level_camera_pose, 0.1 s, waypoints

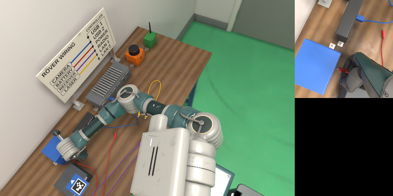R -480 946 185, -60 71 -38, 42 68 61, 1, tips 18 35 106, 19 57 108, 6 45 62, -10 43 55, -22 42 51. Base. Camera 1804, -9 88 47, 99 11 0
R380737296440571462542568561001t500500500i500500500m500500500r500500500l500500500 B500500500

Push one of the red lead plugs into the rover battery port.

R380737296440571462542568561000t501504498i501495498l501499501
